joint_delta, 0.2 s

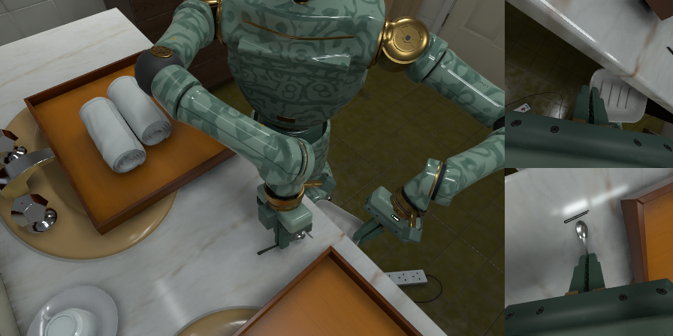R joints 123 0 -100 73 -112 88 -89, 623 70 827, 22 11 -97, 67 71 23, 3. L joints 72 68 -56 121 -119 77 7, 538 241 757, 27 -42 -86, -36 -88 32, 3. Torso joints 118. Camera 886 72 1437, -56 -14 -82, -25 97 1

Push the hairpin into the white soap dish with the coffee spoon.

R500492501512496500519497 L499501501500503499499497
